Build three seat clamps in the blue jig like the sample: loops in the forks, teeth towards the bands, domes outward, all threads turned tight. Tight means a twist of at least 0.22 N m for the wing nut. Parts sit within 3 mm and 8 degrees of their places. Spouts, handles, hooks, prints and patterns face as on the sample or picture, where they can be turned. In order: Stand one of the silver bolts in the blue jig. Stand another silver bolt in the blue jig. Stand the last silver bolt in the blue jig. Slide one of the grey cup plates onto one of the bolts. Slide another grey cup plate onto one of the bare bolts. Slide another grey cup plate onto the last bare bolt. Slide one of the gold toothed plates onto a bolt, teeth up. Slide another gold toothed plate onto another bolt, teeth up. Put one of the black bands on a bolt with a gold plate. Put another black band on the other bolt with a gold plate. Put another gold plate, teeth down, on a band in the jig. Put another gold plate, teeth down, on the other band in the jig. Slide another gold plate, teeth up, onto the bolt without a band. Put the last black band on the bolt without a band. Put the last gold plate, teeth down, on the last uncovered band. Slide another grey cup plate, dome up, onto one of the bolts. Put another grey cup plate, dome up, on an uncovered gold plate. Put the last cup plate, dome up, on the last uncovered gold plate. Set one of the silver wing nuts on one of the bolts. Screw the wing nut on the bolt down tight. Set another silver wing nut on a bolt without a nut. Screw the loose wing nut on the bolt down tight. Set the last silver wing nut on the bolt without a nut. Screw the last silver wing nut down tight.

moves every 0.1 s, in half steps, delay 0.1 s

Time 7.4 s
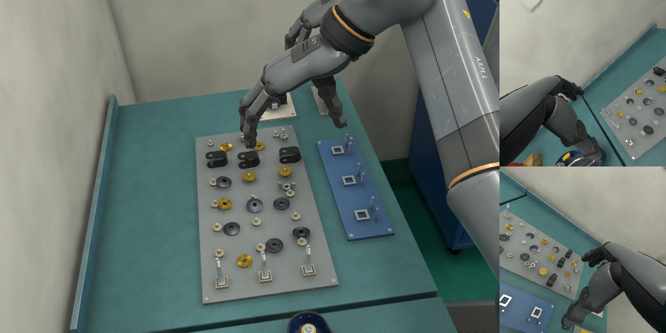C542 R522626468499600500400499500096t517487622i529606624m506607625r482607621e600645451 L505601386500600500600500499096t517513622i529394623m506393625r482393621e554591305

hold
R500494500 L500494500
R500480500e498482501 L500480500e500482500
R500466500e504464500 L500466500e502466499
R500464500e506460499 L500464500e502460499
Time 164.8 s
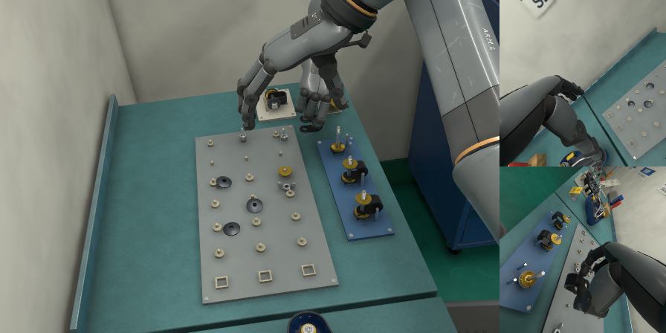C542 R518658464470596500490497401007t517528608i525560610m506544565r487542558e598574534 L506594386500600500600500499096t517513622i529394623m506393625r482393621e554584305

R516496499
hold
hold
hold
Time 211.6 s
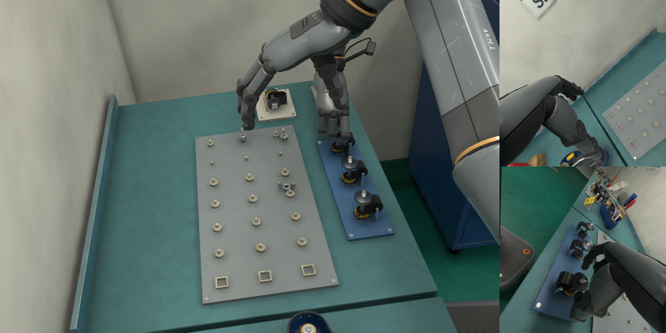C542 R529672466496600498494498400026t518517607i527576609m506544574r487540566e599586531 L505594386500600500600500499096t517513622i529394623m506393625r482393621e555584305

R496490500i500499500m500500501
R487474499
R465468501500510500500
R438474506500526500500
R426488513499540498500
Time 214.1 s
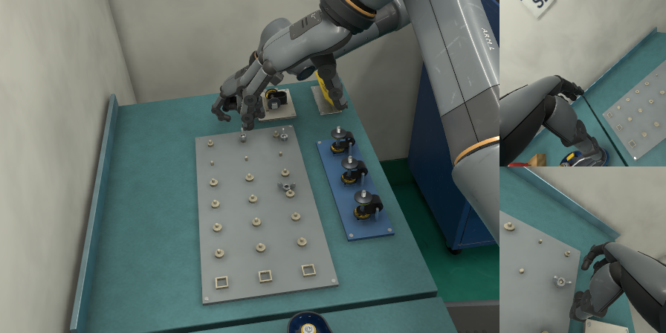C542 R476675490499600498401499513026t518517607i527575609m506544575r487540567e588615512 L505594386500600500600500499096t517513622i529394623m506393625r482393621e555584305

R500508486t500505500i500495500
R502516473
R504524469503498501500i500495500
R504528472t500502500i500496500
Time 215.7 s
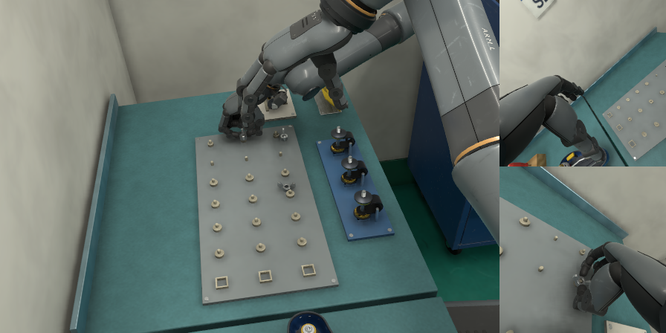C542 R477683483498600500401498512005t518530608i525559609m506544575r487540567e588619508 L505594386500600500600500499096t517513622i529394623m506393625r482393621e554584305

Rt500498500i500499500r500500499
Rt500501499i500498498m500500498r500500498
Rt500502499i500497498m500500497r500500497
Rt500504499i500496498m500500497r500500497
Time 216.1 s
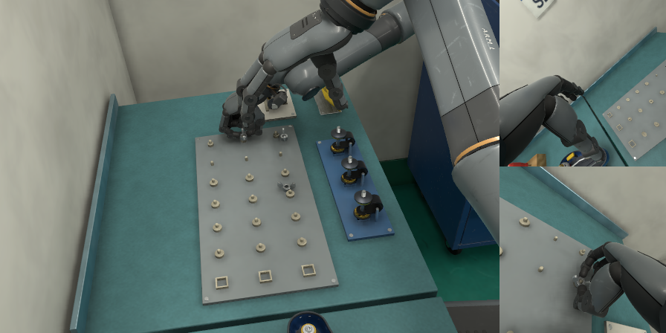C542 R477683483498600500401498512005t517530607i525558609m506544573r487540565e588619508 L505594386500600500600500499096t517513622i529394623m506393625r482393621e554584305

Rm500500497r500500497
Ri500496498m500500497r500500497
Rt501504499m500500497r500500497
R500498500m500500497r500500497
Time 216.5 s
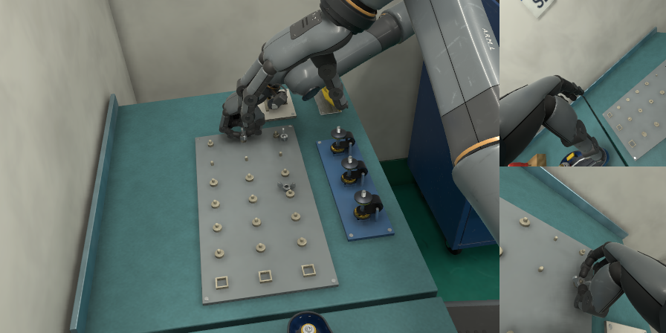C542 R477683483498600500401498512004t517530607i525558609m506544569r487540561e588619508 L505594386500600500600500499096t517513622i529394623m506393625r482393621e554584305

R500492500m500500497
R500482500
R502472496500496500500i500495499m500501498r500501499
R509466487500492500500
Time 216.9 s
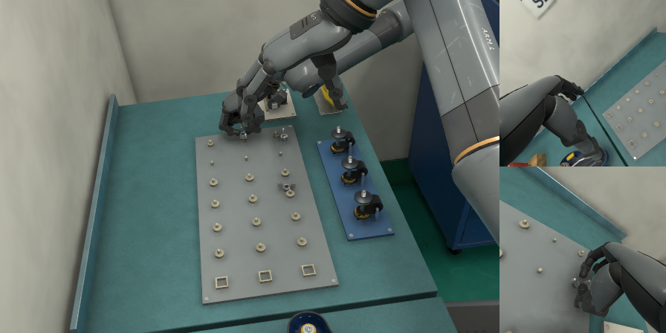C542 R477679483498600500401498511003t517531608i525557609m506544566r487541559e588618509 L505594386500600500600500499096t517513622i529394623m506393625r482393621e554584305

R527470464500482500500
R546476438500468500500m500500499r500501499
R558482423500456500500
R561484420500450500500
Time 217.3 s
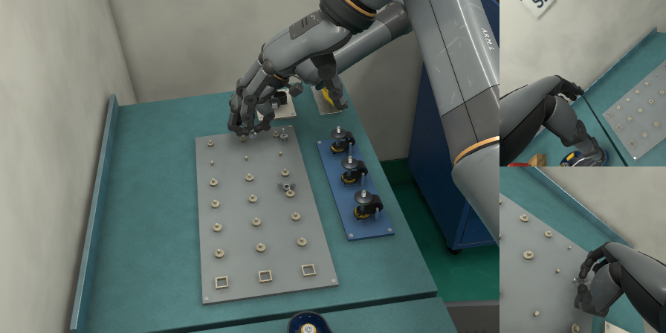C542 R485674472498600500401498489003t517530608i525556609m506545565r487542558e592615513 L505594386500600500600500499096t517513622i529394623m506393625r482393621e554584305

R558488423502448499500
R554488428502446499500
R551486430499446498500
R550486433499446498500e482460523
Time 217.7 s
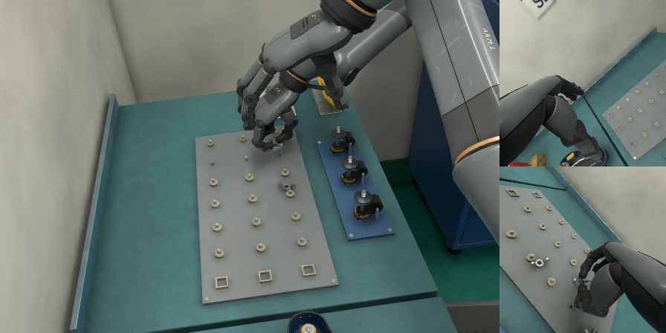C542 R497671456498600500412498452003t517530608i525556609m506545565r487542558e593610518 L505594386500600500600500499096t517513622i529394623m506393625r482393621e554584305

R548486434500446500500
R548488434500446500500
R549488431499444498500
R551486430499446498500
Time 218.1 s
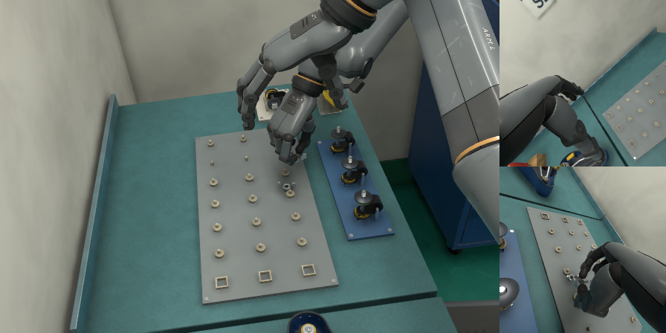C542 R508668442498600500438499422003t517530608i525556609m506545565r487542558e588603521 L506594386500600500600500499096t517513622i529394623m506393625r482393621e555584305

R553484427499446498500
R557484424500446500500
R559484421500450500500
R557486422500458500500
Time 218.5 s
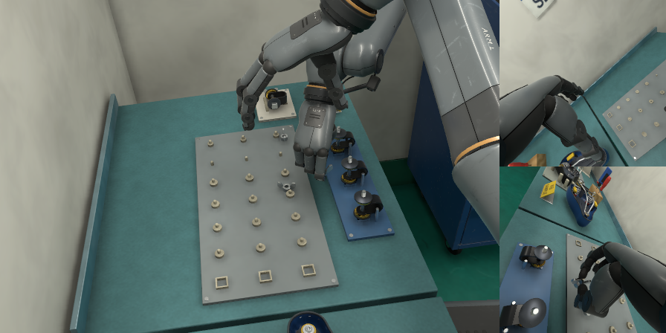C542 R520665426497600500472499404003t517530608i525556609m506545565r487542558e580601519 L505594386500600500600500499096t517513622i529394623m506393625r482393621e555584305

R545488436499470498500
R530490458499480498500
R515494479
R506498494
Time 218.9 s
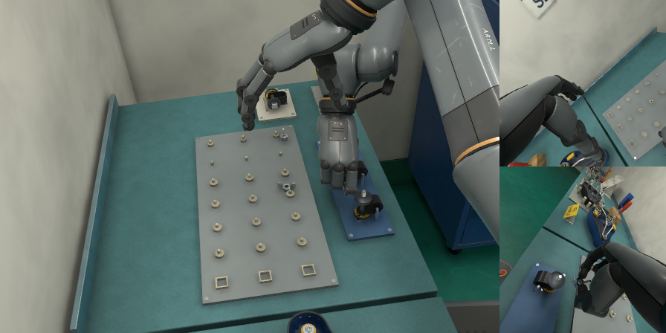C542 R527663416498600499488499401003t517530608i525556609m506545565r487542558e576603515 L505594386500600500600500499096t517513622i529394623m506393625r482393621e555584305

hold
hold
R517502501
R534504502
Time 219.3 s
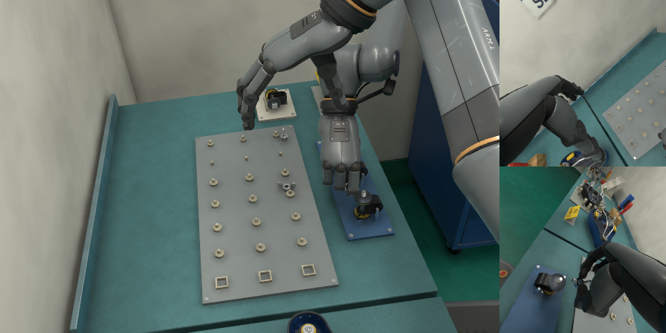C542 R528664416498600499488499401003t517530608i525556609m506545565r487542558e577603516 L505594386500600500600500499096t517513622i529394623m506393625r482393621e555584305

R540506503
R535508504499500498500
R520508502
R504506500
